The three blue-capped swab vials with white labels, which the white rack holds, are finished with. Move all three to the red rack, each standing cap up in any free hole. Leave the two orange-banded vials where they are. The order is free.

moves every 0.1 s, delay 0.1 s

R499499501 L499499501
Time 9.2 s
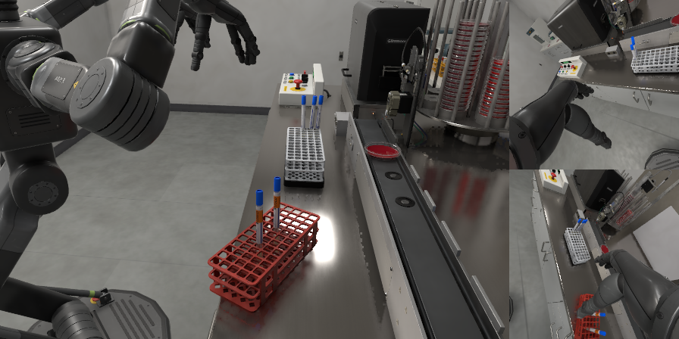C526 R486535447500600500577500563096t515488623i521606624m504606625r487607622l472604602e460535370 L454541533500600500422500437096t515512623i521394624m504394625r487393622l472396602e380504574

hold
Ri501500500r500489501l500498501
Ri502500500m501500500r500458494l502476507
Ri502500500m502500500r502437467l506446496
Rm502500500r503450448l507440468
Rl505463455
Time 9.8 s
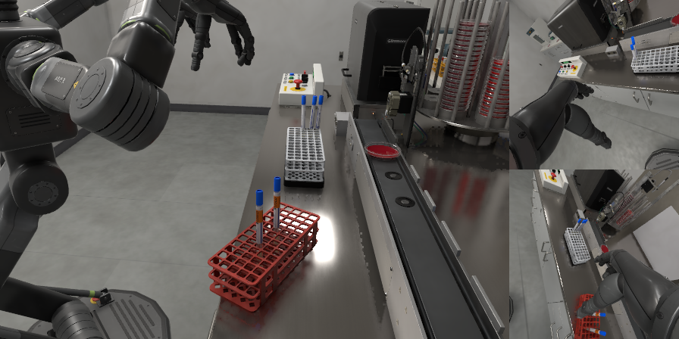C526 R486536447500600500578500563096t515488623i523605624m505606625r487576620l473588608e460535370 L454541533500600500422500437096t515512623i521394624m504394625r487393622l472396602e380504574

Rl501489465
Rl500500486
Ri500498501r500501495l500501494
R501500503t500506501i500491501m500494500
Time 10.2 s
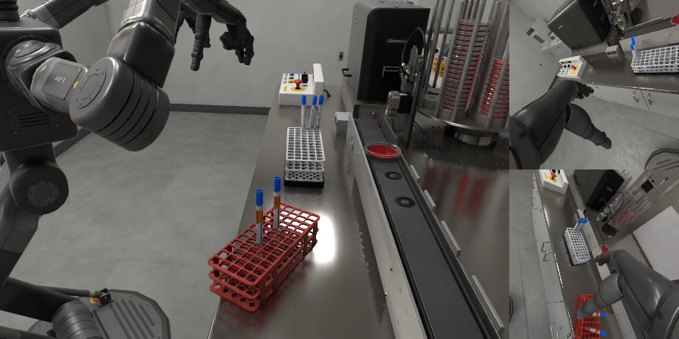C526 R486535447500600500578500563096t515488623i523606624m506606625r490539571l478538563e460535370 L454541533500600500422500437096t515512623i521394624m504394625r487393622l472396602e380504574

R504501507500499499500t500511501i500486501m500488500
R510504515499498499500t500512501i501488500m500488500
R517507524499496498500t500513500i501490500m500488500
R523510533499495497500t500512500i500489500m500488500
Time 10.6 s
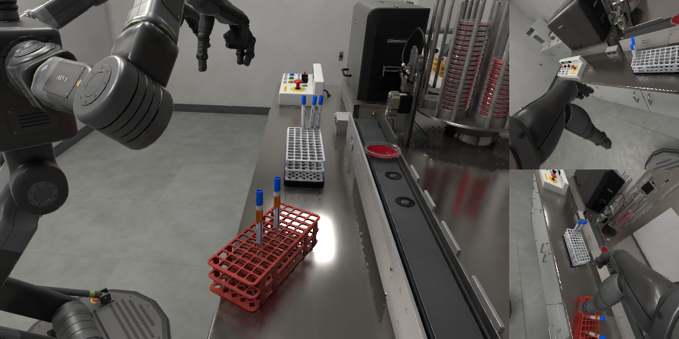C526 R488536450501600500577500564081t515498624i523592626m506596625r490540566l479539560e462534372 L454541533500600500423500437096t515512623i521394624m504394625r487393622l472396602e380504574

R528512539499495496500t500513500i500489500m500488500
R531514542499494496500t500513500i500489500m500488500
R532513542499494496500t500511500i500488500m500488500
R532514543500494496500t500510500i500494500m500488500
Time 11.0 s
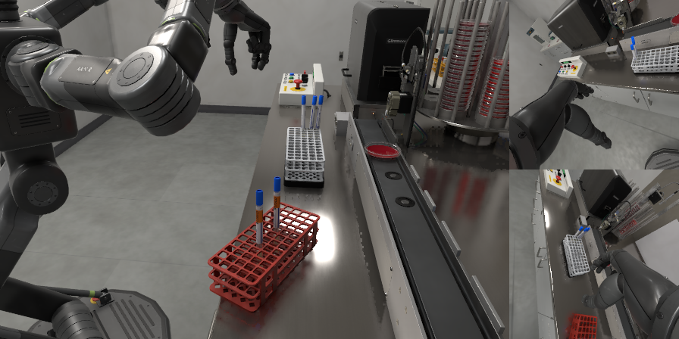C526 R499542465505600498571498570051t515514624i524578626m506581625r490540566l479539560e471533382 L454541534500600500423500437096t515512623i521394624m504394625r487393622l472396602e380504574

R531513543500494495500t500508500i500494500m500495500e517499530
R531513542499494495500t500503500m500496500e516498531
R531512542499494495500t500499500i500499500m500499500
R531514542500494495500t500503499i500497499m500496499r500500499l500500499
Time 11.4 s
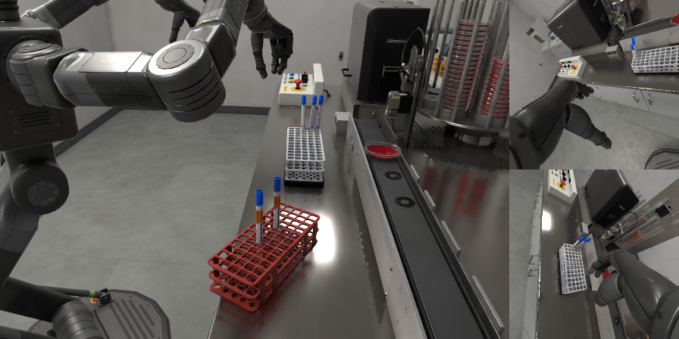C526 R513548483510599497564495577031t515524624i524569626m506571625r490540566l479539560e479532396 L455541534500600500423500437096t515512623i521394624m504394625r487393622l472396602e380504574

R531514542500494495500t500502500i500499500m500499500r500500499l501500500
R532514542499494495500t500504499i500498499m500498499
R531513542499494496500t501507499i499497499m500497499r500500498l500500498
R531512543500494496500t500499500i500501500m500501500r500500501l499500500e507502542
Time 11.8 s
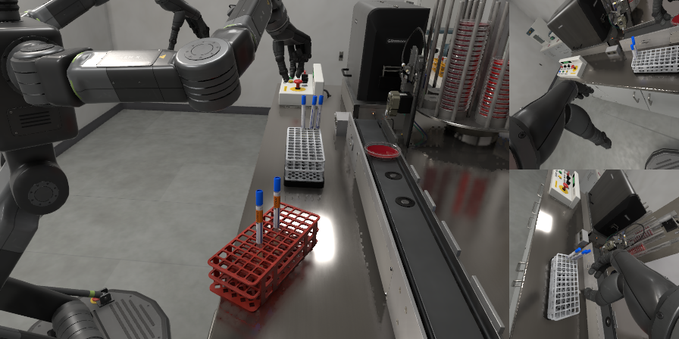C526 R525554499515599497558493581028t515525624i524568625m506568625r490540566l479539559e484534412 L455541534500600500423500437096t515512623i521394624m504394625r487393622l472396602e380504574

R531512542500494495500r500500501l500500501e505501544
R531514541500494495500e503502547
R531516541499494495500
R528517537500494495500
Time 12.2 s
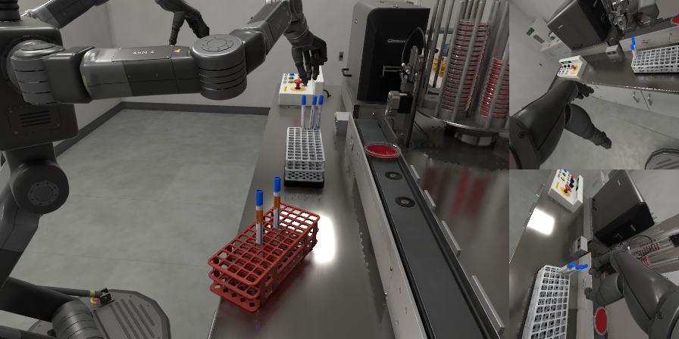C526 R539560517521598497550492586028t515526624i524568625m506568625r490540566l479539560e486534431 L455541534500600500423500437096t515512623i521394624m504394625r487393622l472396602e380504574

R522519531500496496500
R514517519500498497500
R506512509
R502507502501500499500
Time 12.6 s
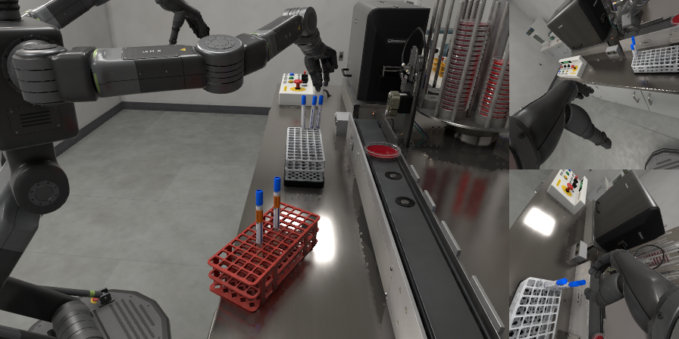C526 R550569532525597498543491590029t515525624i524568625m506569625r490540566l479539560e484537449 L455541534500600500423500437096t515512623i521394624m504394625r487393622l472396602e380503574

R499503500
hold
hold
hold
